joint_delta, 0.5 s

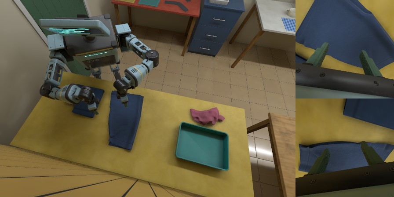R joints 107 21 -67 89 79 -109 -25, 534 -94 182, 1 0 -100, -100 1 -1, 75. L joints 125 27 -94 91 98 -90 -26, 533 118 179, -1 0 -100, 100 1 -1, 75. Torso joints 406. Base. Camera 1039 119 1126, -44 16 -88, 29 96 3

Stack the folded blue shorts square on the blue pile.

R501499500500500499501500 L500503500502500501499500 B502556452
